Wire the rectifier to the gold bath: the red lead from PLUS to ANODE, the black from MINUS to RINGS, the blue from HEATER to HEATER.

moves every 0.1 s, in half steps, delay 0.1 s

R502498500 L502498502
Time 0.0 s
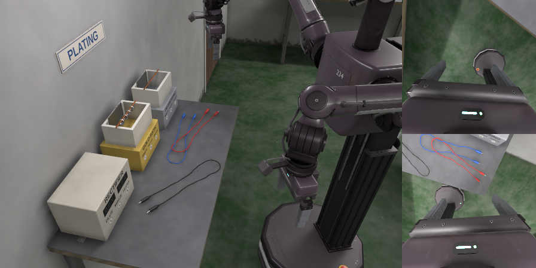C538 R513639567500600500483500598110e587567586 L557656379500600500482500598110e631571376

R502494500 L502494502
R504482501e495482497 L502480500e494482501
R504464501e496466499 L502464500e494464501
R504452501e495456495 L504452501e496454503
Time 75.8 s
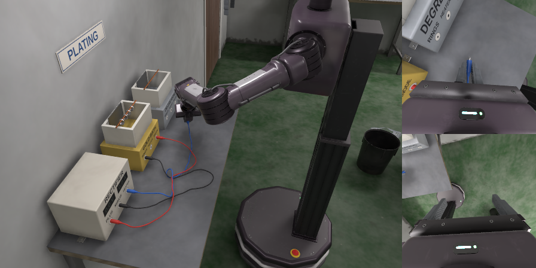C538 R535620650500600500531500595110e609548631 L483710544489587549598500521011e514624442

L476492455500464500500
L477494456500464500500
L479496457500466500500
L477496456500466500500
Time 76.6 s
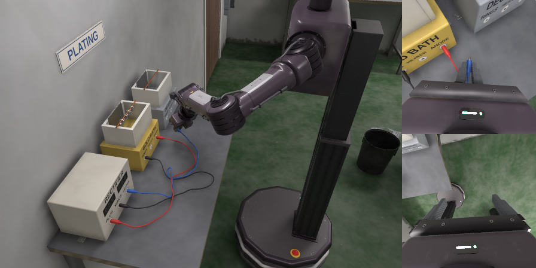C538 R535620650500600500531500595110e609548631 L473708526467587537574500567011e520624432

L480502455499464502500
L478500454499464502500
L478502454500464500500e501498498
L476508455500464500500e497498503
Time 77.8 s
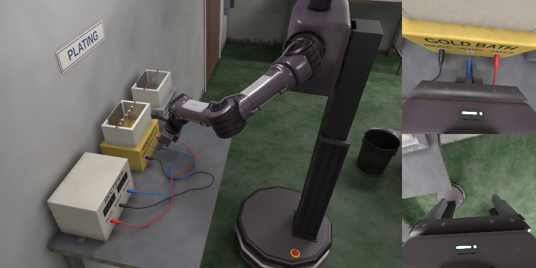C538 R535620650500600500531500595110e609548631 L454717506451587511522500598011e520627434

hold
L500500500
L493500502
L489498502500498500500
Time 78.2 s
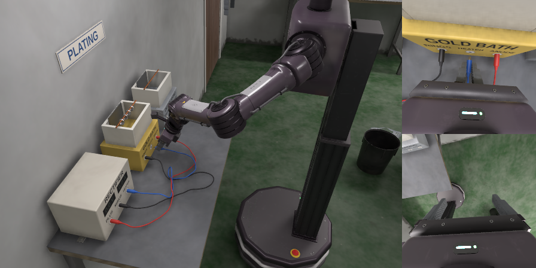C538 R535620650500600500531500595110e609548631 L454717506451587511522500597011e520627434

L486498504
L486498504
L482494504
L477492505
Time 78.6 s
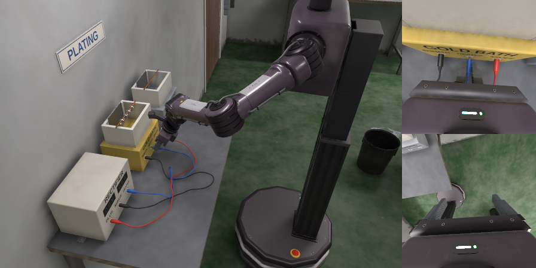C538 R535620650500600500531500595110e608548631 L452717507452587511522500598011e519628436

L470492506
L470492506
L475492504
hold
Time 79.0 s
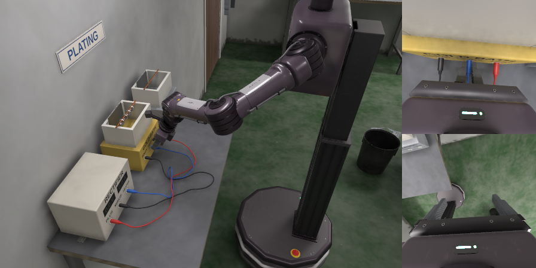C538 R535620650500600500531500595110e608548631 L449717507454588510522500598011e518628439

hold
hold
L485494501
L494496500
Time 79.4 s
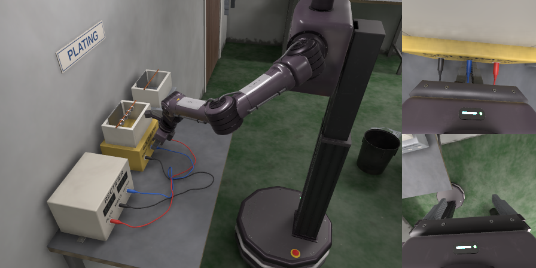C538 R535620650500600500531500595110e608548631 L449717507454588510522500597011e518628439

L500498500
L504498499502498505517
hold
hold
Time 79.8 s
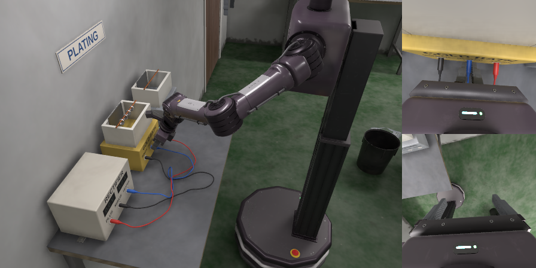C538 R535620650500600500532500595110e608548631 L449717507452587510521500598011e518628437

L503498499
hold
hold
hold
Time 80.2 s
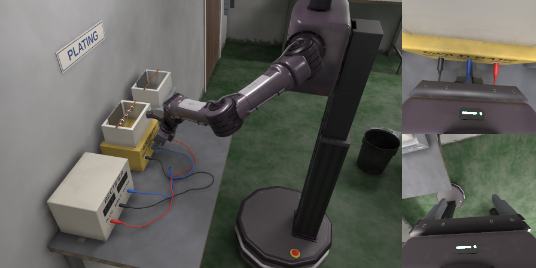C538 R535620650500600500532500595110e609548631 L449717507451587511521500598011e519628437

hold
hold
hold
L507492498
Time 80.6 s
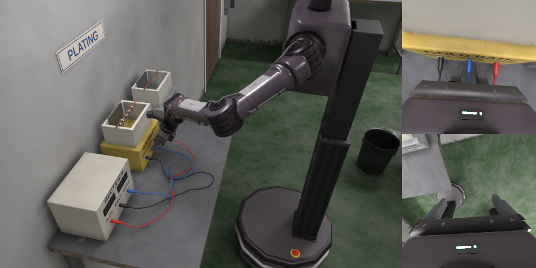C538 R535620650500600500531500595110e609548631 L450717507451587511521500598028e519628437

L516480497e498486493
L528464493
L538450490500500500510
L549440488
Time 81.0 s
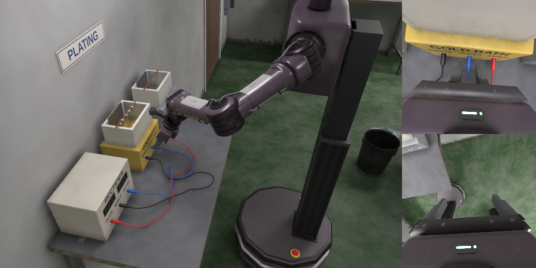C538 R535620650500600500531500595110e609548631 L454712506451587511521500598028e520626434

L559434485500500500521
L563432484
L562434486498500499518
L556442486
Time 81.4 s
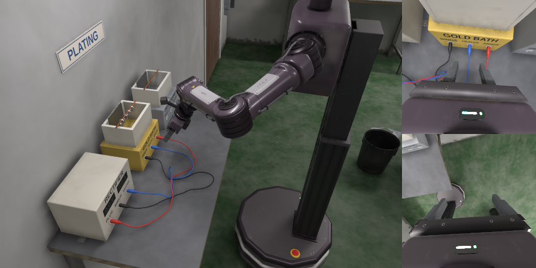C538 R535620650500600500531500595110e609548631 L467697503451586511521500598056e524621425

L549452488
L535466491
L521478495
L510490497
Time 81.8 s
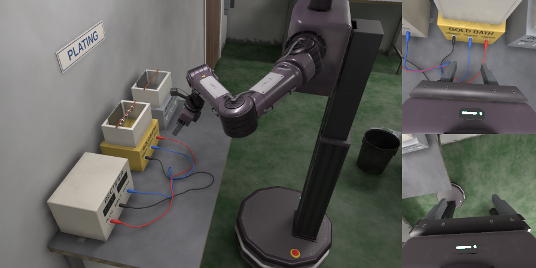C538 R535620650500600500531500595110e608548631 L476688501451587510521500598058e527617421

L504498499500500500503
hold
hold
hold
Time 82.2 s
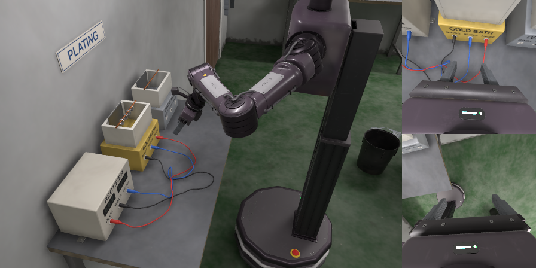C538 R535620650500600500531500595110e608548631 L477687501451587510521500598061e527616421

hold
hold
hold
hold
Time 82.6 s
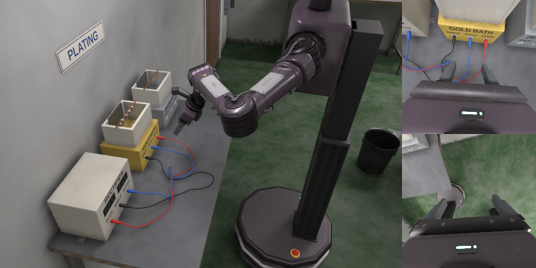C538 R535620650500600500531500595110e608548631 L477687501451587510521500598061e527616421

hold
hold
hold
hold
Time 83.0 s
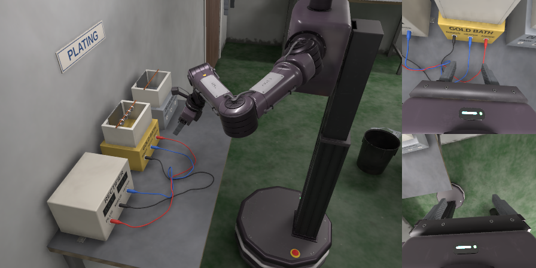C538 R535620650500600500531500595110e608548631 L477687501451587510521500598061e527616421

done
